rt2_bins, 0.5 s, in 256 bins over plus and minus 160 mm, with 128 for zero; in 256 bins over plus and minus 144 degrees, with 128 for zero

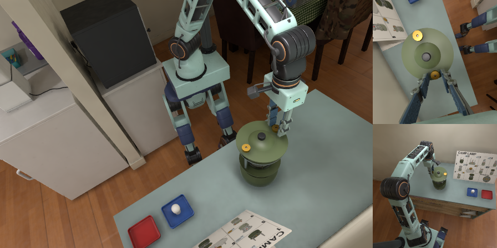R 532 112 1107, 1 -1 -100, -100 -4 -1, 37. Base. Camera 878 -192 1706, -63 7 -77, 34 92 -20

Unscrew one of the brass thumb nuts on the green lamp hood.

0 128 128 128 128 128 82 187 128 128 128
